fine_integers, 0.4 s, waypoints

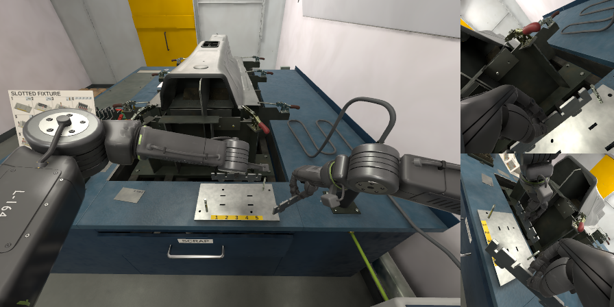R 428 -186 937, 0 0 -100, 86 50 0, 0, tips 13 33 104, 21 45 106, 6 45 105, -8 36 47, -18 35 43. L 545 -21 893, 6 0 -100, -100 -1 -6, 0, tips 12 -33 104, 20 -45 105, 7 -45 105, -8 -36 47, -18 -35 43. Base. Head 0 40. Camera 139 -3 1327, 76 0 -65, 0 -100 0
42762,-18588,93700,-15656,-27229,-54,0,1275,3334,10391,2107,4499,10559,599,4472,10535,-806,3570,4690,-1820,3471,4271,54520,-2145,89342,-21987,21848,-640,0,1235,-3310,10416,2006,-4482,10500,667,-4475,10513,-833,-3638,4687,-1831,-3546,4288,0,0,0,6,6996

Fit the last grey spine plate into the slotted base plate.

42752,-18510,93784,-15654,-27237,-47,0,1406,4850,9741,1896,3811,10300,463,3607,10059,-818,3498,4754,-1793,3473,4270,54798,-2584,82608,-22116,21621,-745,0,1247,-4729,9832,1896,-4098,10371,489,-3621,10036,-842,-3660,4672,-1802,-3548,4296,5,-17,0,26,6991
